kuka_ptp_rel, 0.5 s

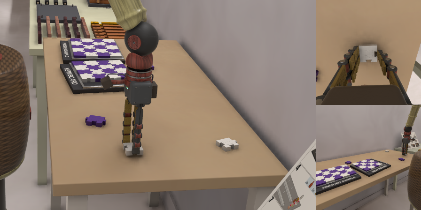R joints 43 19 38 91 0 32 -40, 431 -366 33, 0 0 -100, -5 -100 0, 45. Torso joints 272. Base. Camera 59 -1533 659, 32 86 -39, 95 -31 9

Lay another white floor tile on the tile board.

PTP_REL {A1 -7.57, A2 -7.19, A3 -0.20, A4 5.84, A5 -0.17, A6 1.43, A7 21.56}
GRIP(39.7)
